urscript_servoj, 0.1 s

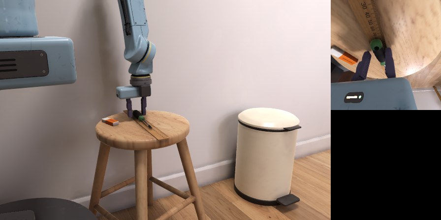R joints -41 71 -14 115 108 17 9, 414 201 473, 0 1 -100, 100 0 0, 35. Torso joints 377. Base. Camera 120 -605 722, 41 87 -28, 90 -43 -1
servoj([-0.7242, 1.2464, -0.2461, 2.0022, 1.8902, 0.3024, 0.1596])
rq_move(130)
set_torso([0.377])
set_base([0.000, 0.000, 0.0000])

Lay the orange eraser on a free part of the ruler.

servoj([-0.7028, 1.1920, -0.2253, 2.0325, 1.8472, 0.2674, 0.1936])
